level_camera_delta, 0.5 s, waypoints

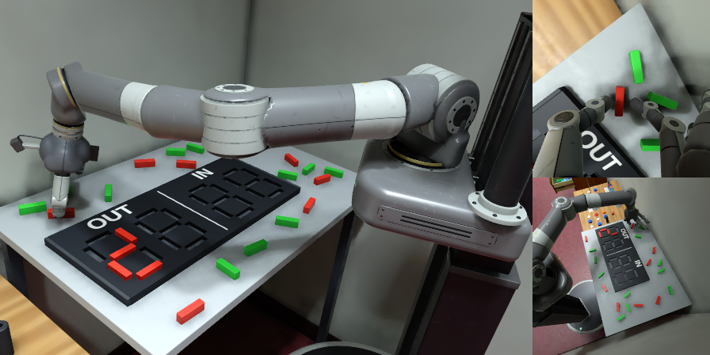R -394 601 890, -18 98 1, -27 -6 96, 29, tips 0 -27 176, 30 124 157, 0 25 178, -30 125 157. Camera 1439, 5 48 88, 99 -11 0

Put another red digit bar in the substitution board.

R500509500500500500482t500509500i500499501m500489500r500499500
